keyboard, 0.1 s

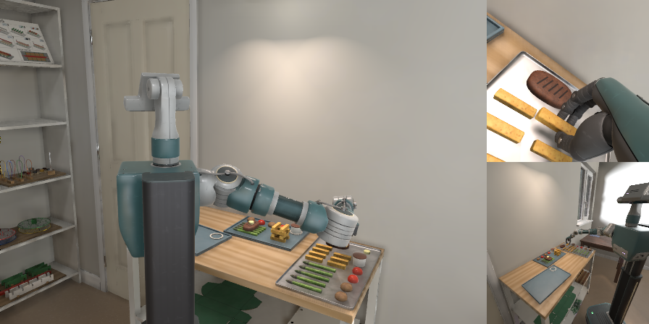R 417 628 1370, -2 100 3, 51 -2 86, 12, tips 15 32 124, 24 59 125, 6 59 126, -10 41 58, -22 40 53. Base. Camera 691, 1 22 98, 100 -3 0

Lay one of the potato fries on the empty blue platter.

> a28 r4 w2 x12
